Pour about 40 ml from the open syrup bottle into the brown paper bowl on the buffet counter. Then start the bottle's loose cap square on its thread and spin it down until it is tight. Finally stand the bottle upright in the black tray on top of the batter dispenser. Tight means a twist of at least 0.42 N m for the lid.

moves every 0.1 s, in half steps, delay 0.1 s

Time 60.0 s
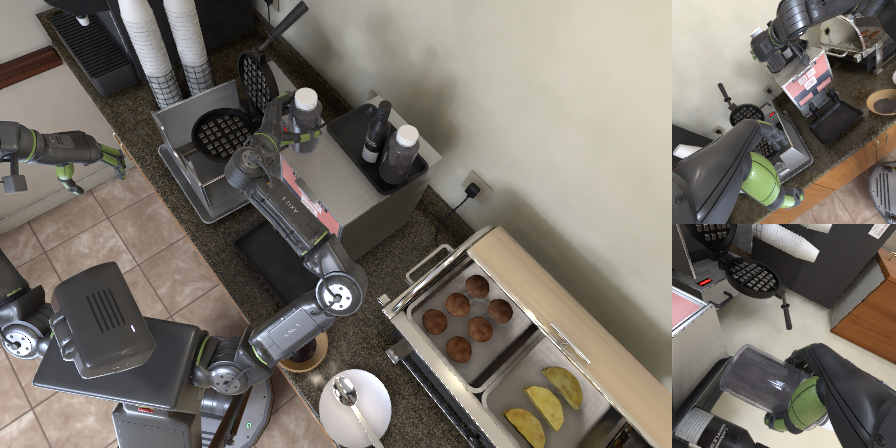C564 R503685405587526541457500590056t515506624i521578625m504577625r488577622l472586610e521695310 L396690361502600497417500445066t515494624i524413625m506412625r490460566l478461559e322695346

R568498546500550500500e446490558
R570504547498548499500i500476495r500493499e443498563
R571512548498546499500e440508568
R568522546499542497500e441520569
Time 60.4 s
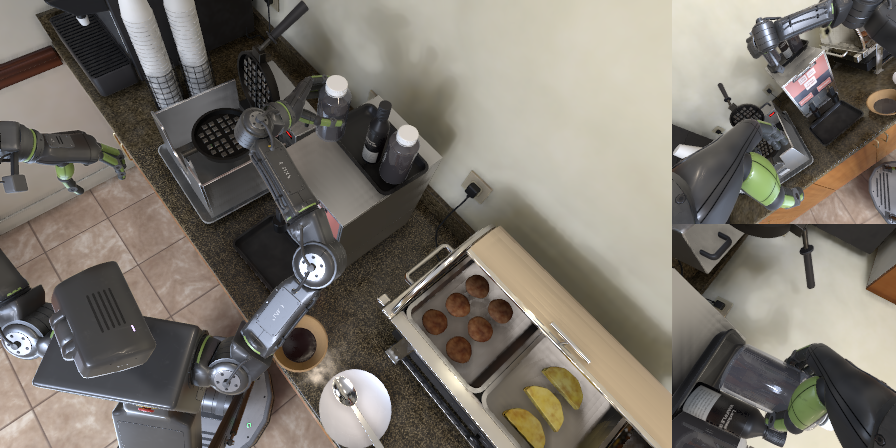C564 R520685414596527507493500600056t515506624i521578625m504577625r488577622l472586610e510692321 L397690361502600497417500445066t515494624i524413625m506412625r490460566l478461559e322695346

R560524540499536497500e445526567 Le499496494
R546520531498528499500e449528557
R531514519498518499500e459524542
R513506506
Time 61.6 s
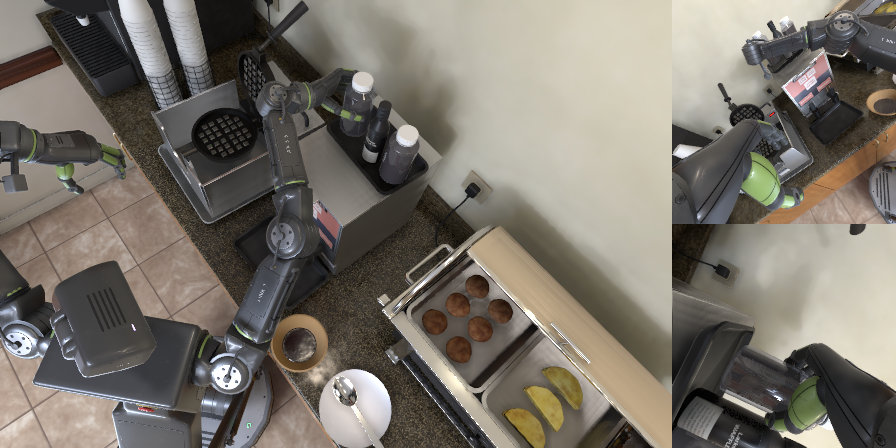C564 R533691422595526480521500598056t515506624i522578625m504577625r488577622l472586610e496699337 L397690361503600497417500445066t515494624i524413625m506412625r490460566l478461559e321695345

hold
hold
hold
hold
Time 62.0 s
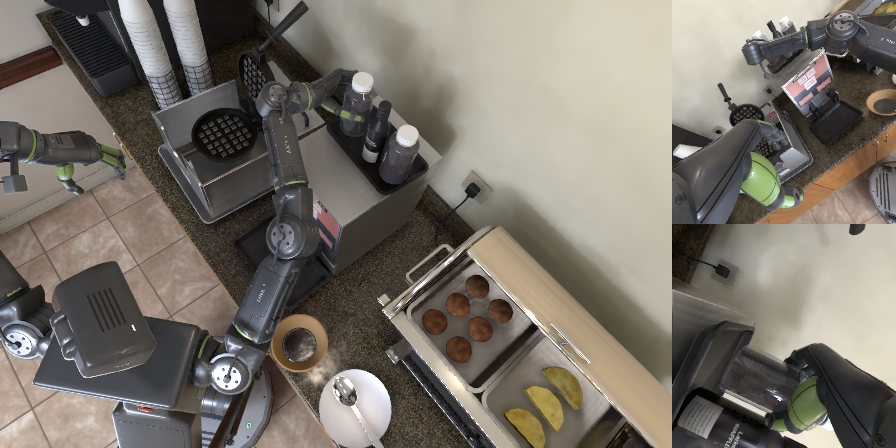C564 R533691422595526480521500598056t515506624i522578625m504577625r488577622l472586610e496698337 L396690361503600497417500445066t515494624i524413625m506412625r490460566l478461559e321695345

hold
hold
hold
hold
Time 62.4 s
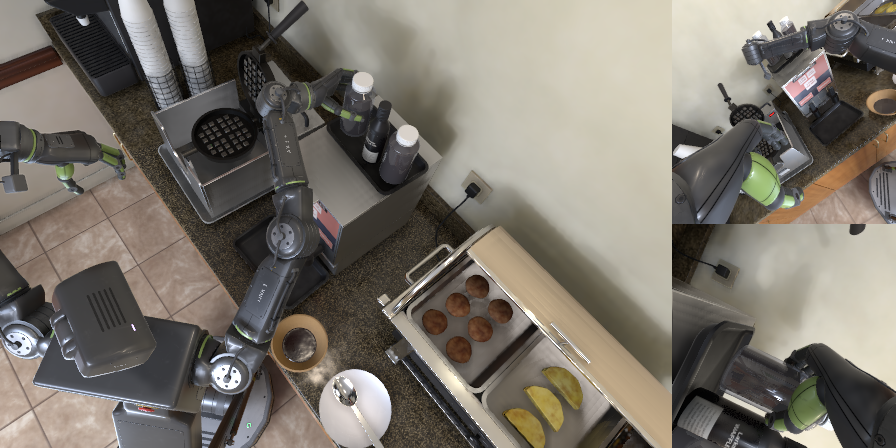C564 R533691422595526480521500598056t515506624i522578625m504577625r488577622l472586610e496698337 L397690361503600497417500445066t515494624i524413625m506412625r490460566l478461559e321695345

hold
hold
hold
hold
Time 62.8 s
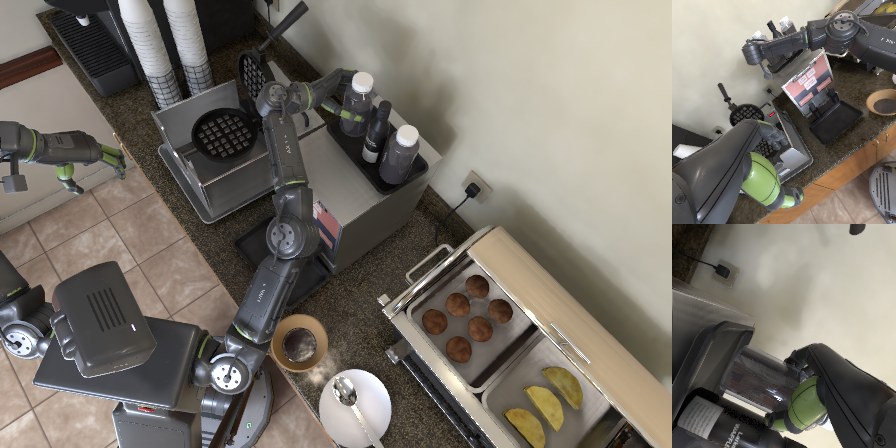C564 R533691422595526480521500598056t515506624i522578625m504577625r488577622l472586610e496698337 L396690361503600497417500445066t515494624i524413625m506412625r490460566l478461559e321695345

hold
R498498496
R502510497
R506524499
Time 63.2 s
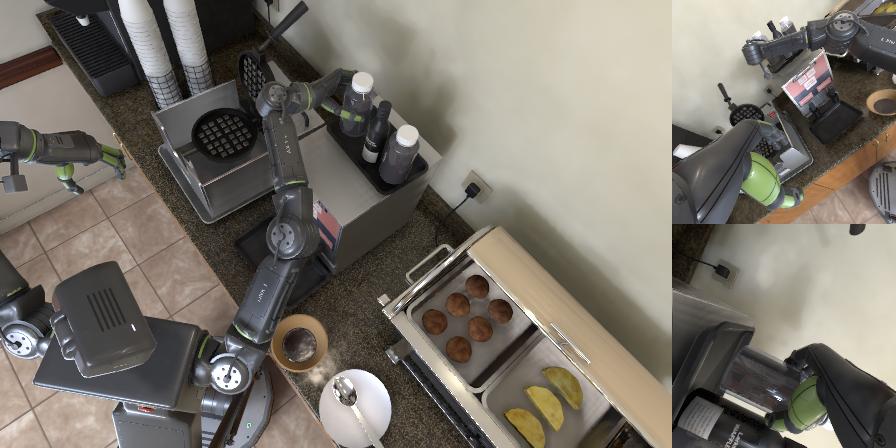C564 R533691422595525480521500598056t515506624i522578625m504577625r488577622l472586610e496699337 L396690361503600497417501445066t515494624i524413625m506412625r490460566l478461559e321695345

R506528499 L499498497
R502526497
R499520494
R496516495
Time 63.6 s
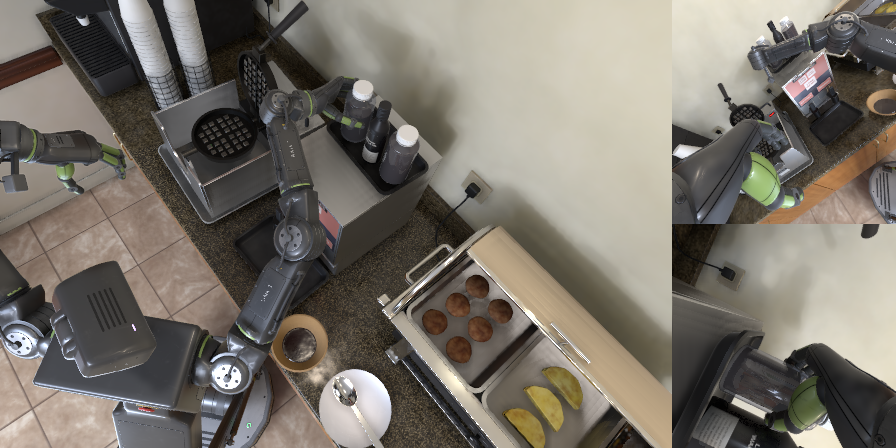C564 R534698423595525480521500598056t515506624i522578625m504577625r488577622l472586610e500701337 L397690361503600497417500445066t515494624i524413625m506412625r490460566l478461559e321695345

R496512495
R498508496
R499504497
R499504497
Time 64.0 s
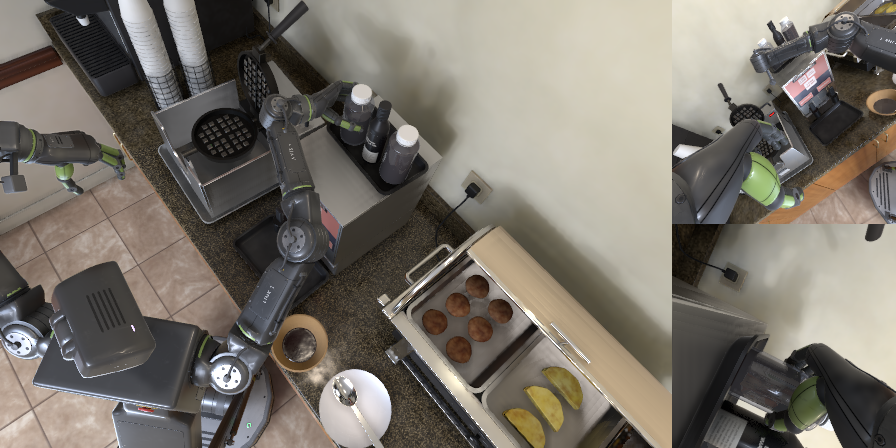C564 R534700422595525480521500598056t514506624i521578625m504577625r487577622l472586610e501701336 L396690361503600497417501445066t515494624i524413625m506412625r490460566l478461559e321694345

Rt502541493m501486496
hold
hold
hold
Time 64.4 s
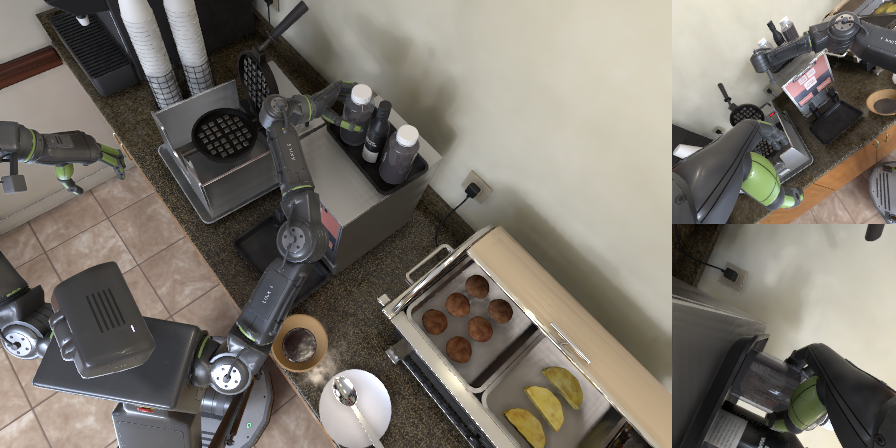C564 R534700422595525480521499598056t514506624i521578625m504577625r487577622l472586610e501702336 L396690361503600497417501445066t515494624i524413625m506412625r490460566l478461559e321695345

R501506498t501531496i500482496m500489497r500495499
Rt500511500i500494499m500496499r500498500
Rt500499500i500501500m500501500r500501500l500501500
Rt500497500i500503500m500503500r500503500
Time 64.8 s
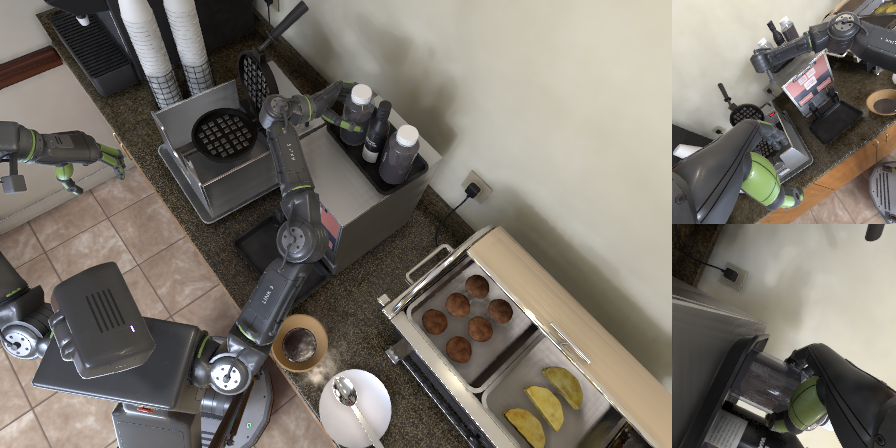C564 R534700422595525480521499598058t514505624i521579625m504578625r487578622l472586610e501702336 L396690361503600497417501445066t515494624i524413625m506412625r490460566l478461559e321695345

Rt500496500i500505500m500505500r500505500l500503499
Rt501490500i500517500m501517500r500516500l500509497
Rt502490500i500514500m500515500l500507498
Rt502495500i500508500m500509500l500505498
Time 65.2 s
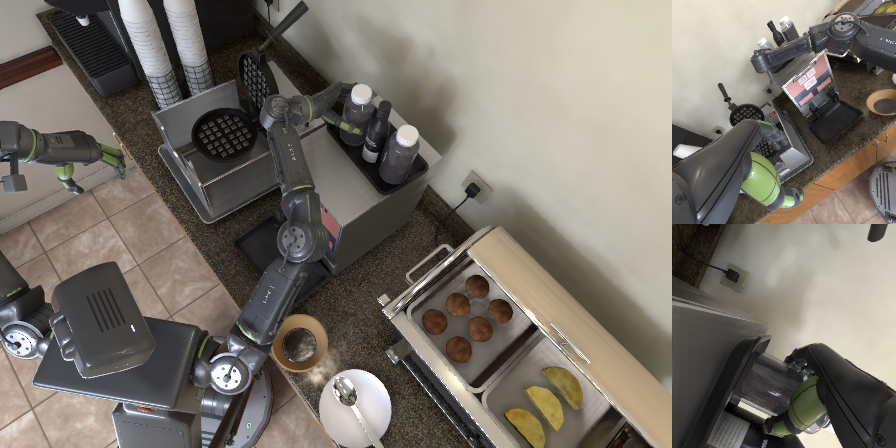C564 R534701423595526480521500598079t514496624i521591626m504590626r487589622l472593608e501702337 L396690361503600497417500445066t515494624i524413625m506412625r490460566l478461559e321695345

Rt501504500
Rt500507500l500501499
hold
R499496494
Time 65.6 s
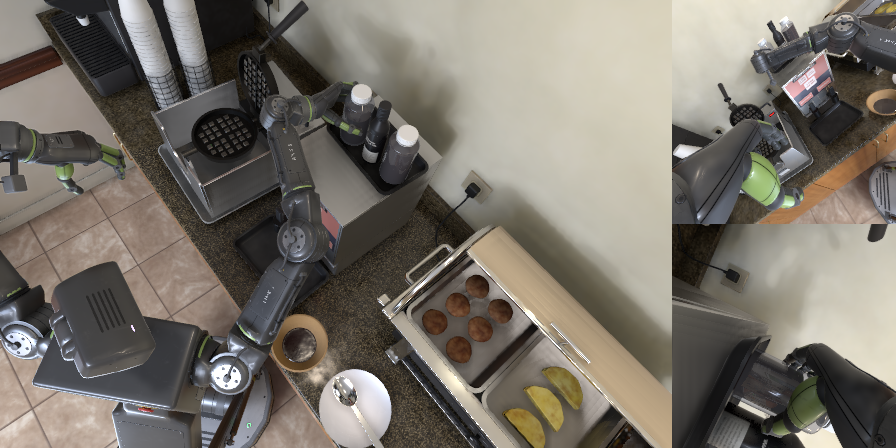C564 R534701422595526480521500598081t515498624i521595626m504594626r487595622l473592608e501702336 L396690361503600497417501445066t515494624i524413625m506412625r490460566l478461559e321695345

R497494493
R498494492
R498494492l499503499
hold
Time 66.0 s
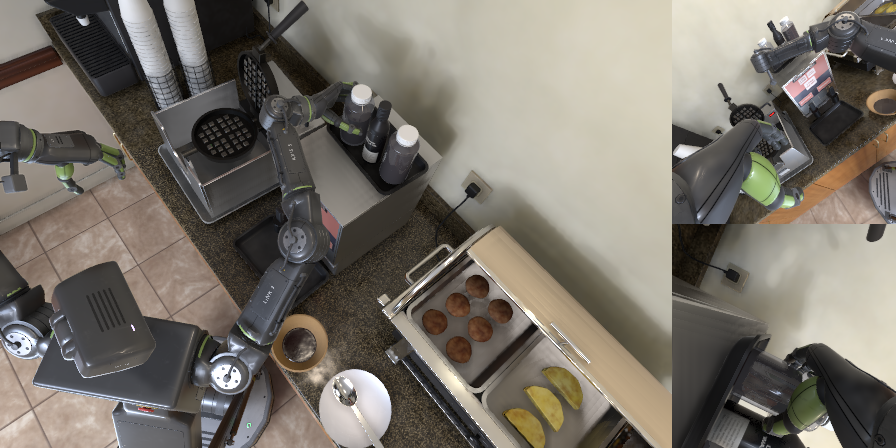C564 R534701422595526480521500598080t515500624i521595626m504594626r487595622l473592608e502702336 L396690361503600497417501445066t515494624i524413625m506412625r490460566l478461559e321695345

R496496492l499504498
R483494496l500502499
R467494499
R445492499e469490510
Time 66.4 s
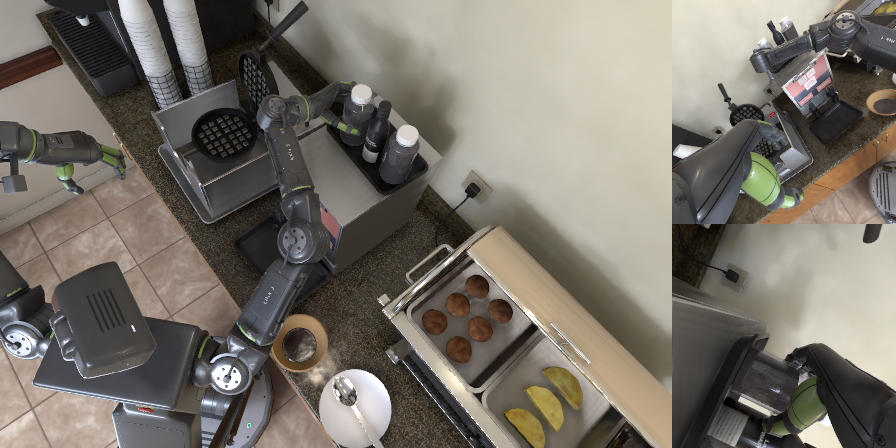C564 R532700421595526480521500598080t515500624i521595626m504594626r487595622l473594607e502701336 L397690361503600497417501445066t515494624i524413625m506412625r490460566l478461559e321695345

R429490498l499502499e461486512
R422484493
R426482488
R429482483
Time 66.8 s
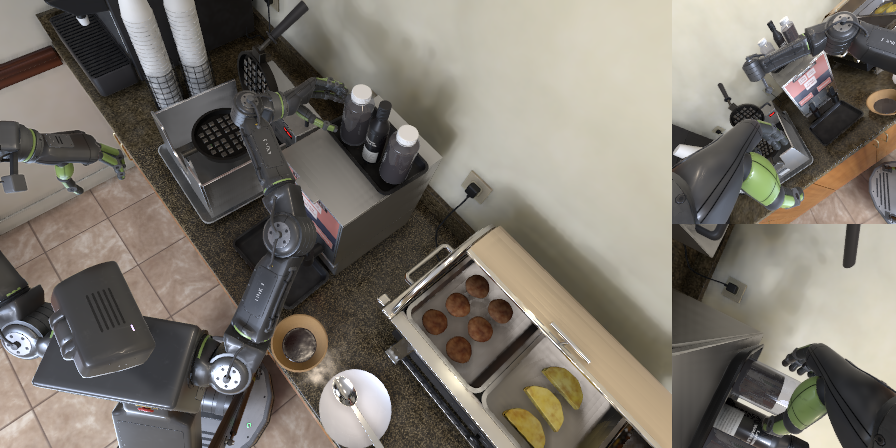C564 R516698421595525480521500598080t515500624i521595626m504594626r487595622l473593608e494698338 L396690361503600497417501445066t515494624i524413625m506412625r490460566l478461559e321694345

R431482480
R446484483
R462488489
R481494492
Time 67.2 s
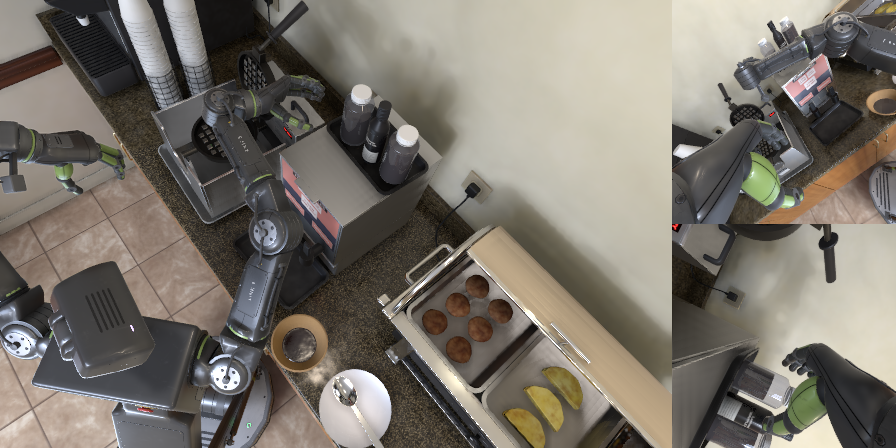C564 R503694418595526480521500598080t515500624i521595626m504594626r487595622l473592608e488696339 L396690361503600497417501445066t515494624i524413625m506412625r490460566l478461559e321694345

R496496495
hold
hold
hold
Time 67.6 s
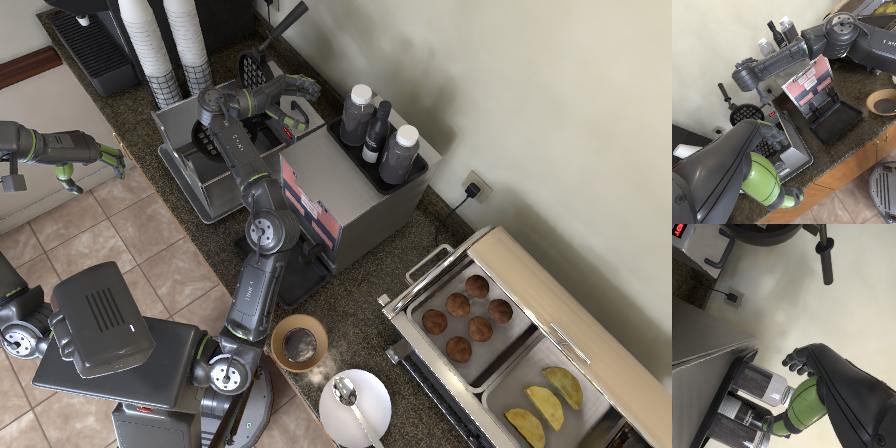C564 R501694418595526480521500598080t515500624i521595626m504594626r487595622l473592608e486695339 L396690361503600497417501445066t515494624i524413625m506412625r490460566l478461559e321694346

hold
R502498497
R505498496
hold
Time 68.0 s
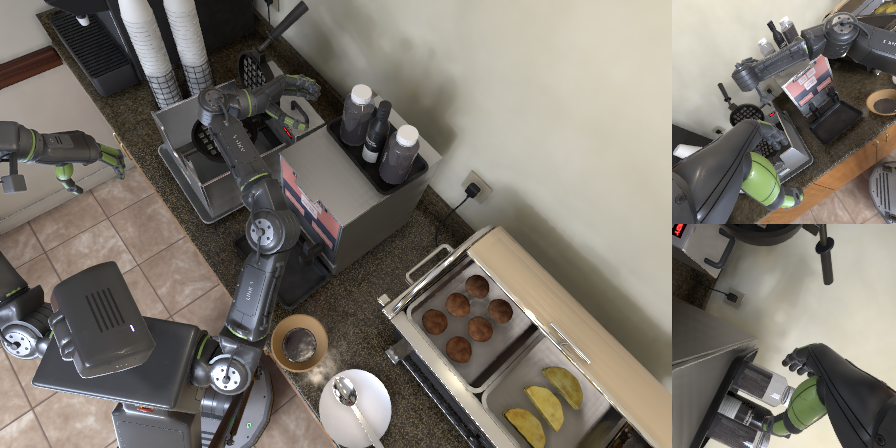C564 R501694418595526480521500598080t515500624i521595626m504594626r487595622l473592608e486695339 L396690361503600497417501445066t515494624i524413625m506412625r490460566l478461559e321694345

hold
hold
hold
hold
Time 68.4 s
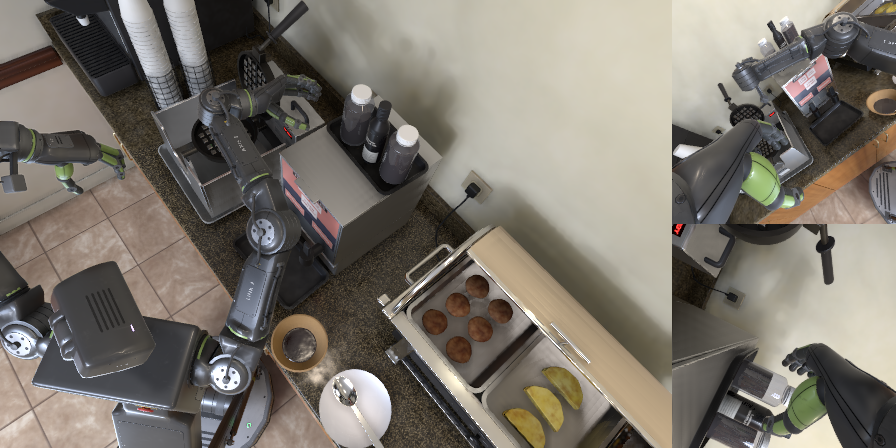C564 R502694418595526480521500598080t515500624i521595626m504594626r487595622l473592608e486695339 L396690361503600497417501445066t515494624i524413625m506412625r490460566l478461559e321694345

hold
hold
hold
hold
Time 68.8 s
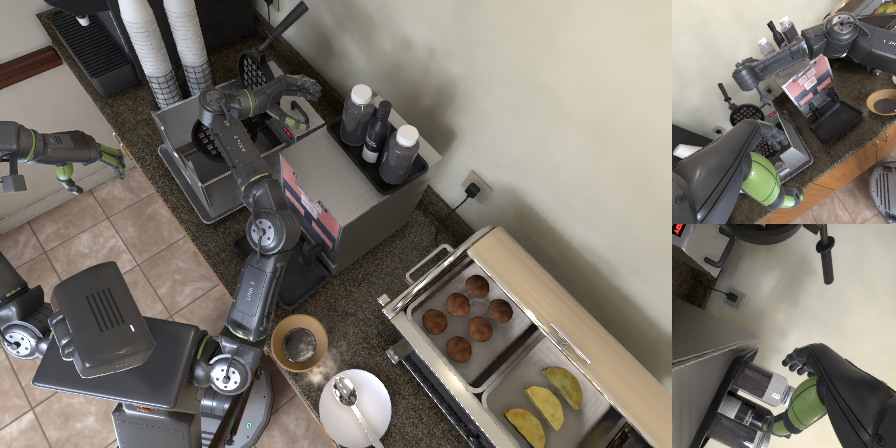C564 R502694418595526480521500598080t515500624i521595626m504594626r487595622l473592608e486695339 L396690361503600497417501445066t515494624i524413625m506412625r490460566l478461559e321694345

hold
hold
hold
hold
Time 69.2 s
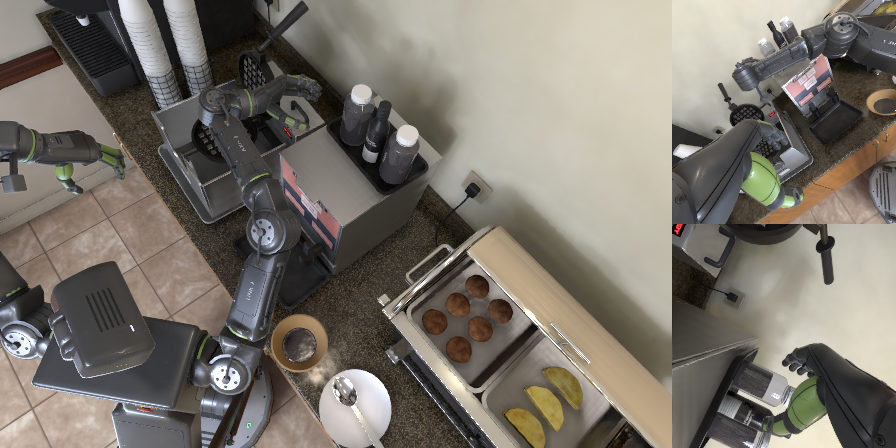C564 R502694418595526480521500598080t515500624i521595626m504594626r487595622l473592608e486695339 L396690361503600497417501445066t515494624i524413625m506412625r490460566l478461559e321694345

hold
hold
hold
hold
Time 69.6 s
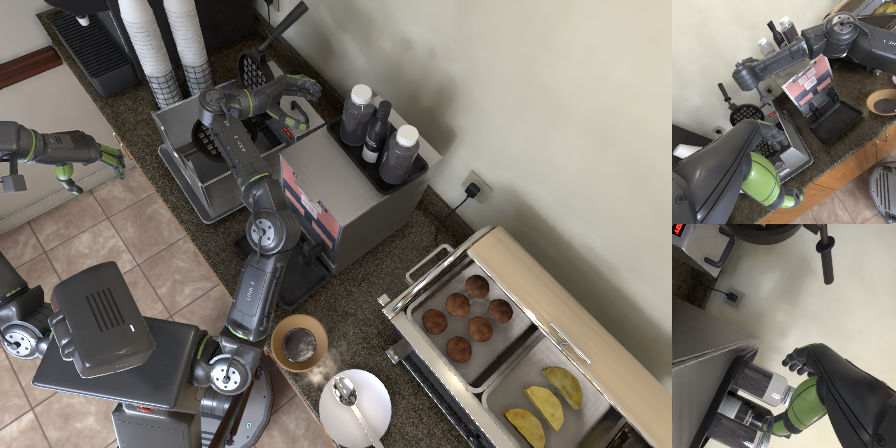C564 R502694418595526480521500598080t515500624i521595626m504594626r487595622l473592608e486695339 L396690361503600497417501445066t515494624i524413625m506412625r490460566l478461559e321694345

done
